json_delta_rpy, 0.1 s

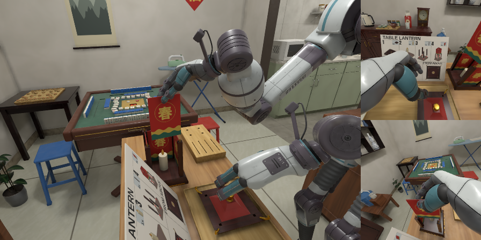R 788 -143 370, 71 -1 -71, -3 -100 -1, 0, tips 21 49 153, 34 67 155, 9 70 154. L 663 113 207, 14 -53 -84, -97 -24 0, 57, tips 22 -20 153, 30 -97 154, 5 -97 154. Camera 888 447 576, -22 -87 -44, -97 26 -3

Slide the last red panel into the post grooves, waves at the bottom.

{"right": {"position": {"x": 1.1, "y": 0.4, "z": -1.7}, "rotation": {"roll": 0.1, "pitch": -0.2, "yaw": -0.5}}}
